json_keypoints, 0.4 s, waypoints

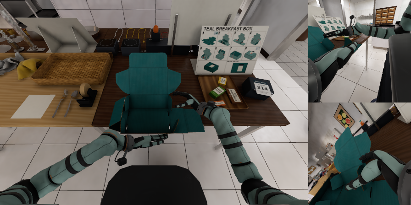R 479 -111 889, 0 100 -4, 98 -1 -17, 80, tips 12 -7 104, 18 86 105, 3 86 105. L 242 -6 826, -42 -56 -71, -70 70 -14, 23, tips 47 -87 63, 22 -118 84, 3 -127 89. Base. Head 0 47. Camera 139 0 1350, 57 0 -82, 0 -100 0
{"right": {"points": [479.1, -230.4, 894.4, 429.7, -110.2, 898.0, 528.6, -110.9, 880.5], "thumb": [12.2, -6.9, 104.0], "index": [17.5, 86.3, 104.7], "middle": [3.4, 86.0, 105.3]}, "left": {"points": [292.3, 61.2, 911.5, 226.6, 8.5, 823.4, 256.7, -21.5, 829.3], "thumb": [46.6, -87.0, 62.7], "index": [22.0, -118.5, 84.1], "middle": [3.4, -126.6, 88.6]}, "base": [0.0, 0.0, 0.000], "head": [0.000, 0.827]}

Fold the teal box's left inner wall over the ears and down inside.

{"right": {"points": [483.5, -197.4, 891.4, 433.4, -77.4, 895.9, 532.2, -77.6, 876.9], "thumb": [12.3, -8.2, 103.7], "index": [17.5, 87.1, 104.5], "middle": [3.5, 86.9, 105.2]}, "left": {"points": [292.5, 61.3, 911.5, 226.7, 8.6, 823.4, 256.9, -21.5, 829.4], "thumb": [46.1, -87.4, 63.3], "index": [22.4, -119.9, 81.3], "middle": [3.3, -128.9, 85.2]}}
